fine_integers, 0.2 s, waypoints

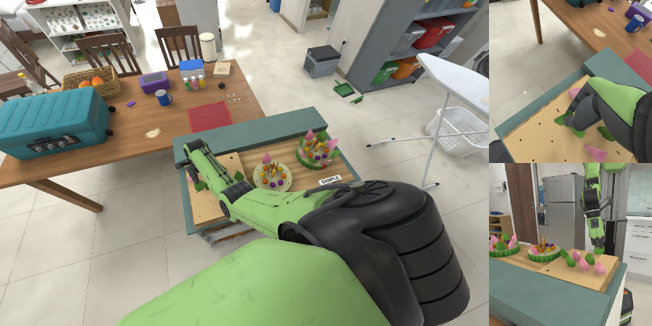R 543 -6 152, -46 8 -89, 88 22 -43, 0, tips 15 37 124, 16 53 126, 7 44 65, -10 41 57. Base. Head -28 58. Camera 111 -33 897, 47 -25 -85, -47 -88 0
54322,-619,15161,-17136,-20932,3272,0,1453,3684,12388,1632,5335,12576,660,4365,6511,-996,4122,5736,0,0,0,-4903,10107

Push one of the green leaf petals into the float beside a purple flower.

50413,-3853,15446,-8650,-26365,6500,32,1611,4833,12002,1867,4234,12127,660,4469,6233,-997,4238,5595,0,0,-4,-4900,10108
